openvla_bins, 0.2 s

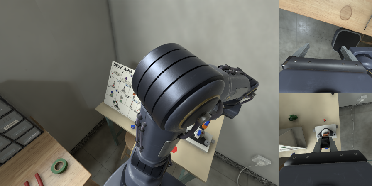R 316 94 559, 13 53 84, 80 45 -41, 23. L -444 580 120, 0 67 74, 41 -68 61, 110. Base. Camera 714, 0 -67 -74

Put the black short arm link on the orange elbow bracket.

128 126 127 128 128 128 1 128 128 128 128 128 128 255 128 128 128
